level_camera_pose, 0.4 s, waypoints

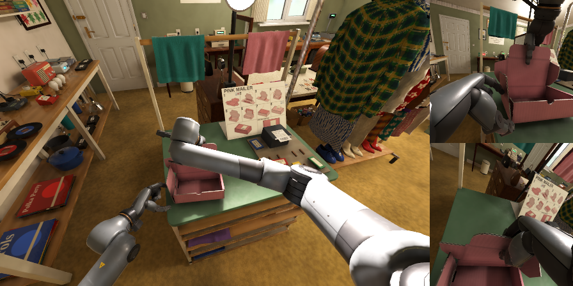R -96 494 457, -13 99 -7, 30 11 95, 0, tips 7 40 121, 24 47 122, 6 56 126, -14 65 121. L -192 586 316, 63 67 38, 26 28 -93, 41, tips 17 -7 124, 27 -85 125, 6 -44 75, -13 -40 67. Base. Head -6 43. Camera 1455, 0 68 73, 100 0 0
R476623364487599493530511595000t500500500i500500500m500500500r500500500 L452646329563567538526528407041t500500500i500500500m500500500r500500500 B500500500 E500500

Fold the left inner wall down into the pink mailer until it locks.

R476625364487599493530511595000t512530485i499488494m500487494r500496499 L453646330564567538525528407040t500499500 E501500
